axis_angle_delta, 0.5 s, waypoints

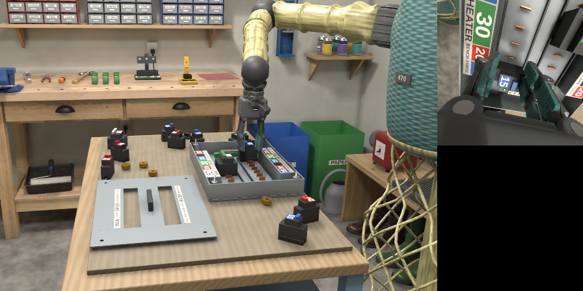R 514 -281 83, 3 -1 -100, 99 -14 3, 43. Base. Camera 1054 1020 528, -30 -90 -31, -95 31 2

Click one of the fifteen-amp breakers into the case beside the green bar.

position: 0.2 0.0 -0.3; rotation: 0.58 0.75 0.31 1.6
base: 0.0 0.0 0.0
